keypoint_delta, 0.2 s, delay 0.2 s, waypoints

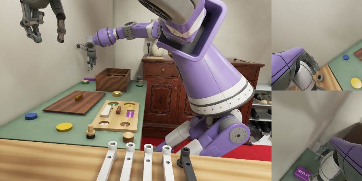R -340 216 1356, -10 99 0, -3 0 100, 40, tips 15 19 125, 24 74 125, 6 74 126, -10 40 66. L -234 0 491, 0 100 0, 99 0 -10, 45, tips 15 -9 125, 21 -71 127, 4 -67 126, -10 -40 66. Base. Camera 1072, 1 27 96, 100 -4 0

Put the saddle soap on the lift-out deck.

R500558501500500496499500505t500501500i500500500m500500500r500500500 L500500500495500501504500500t500501500m500500500r500500500 B500500500
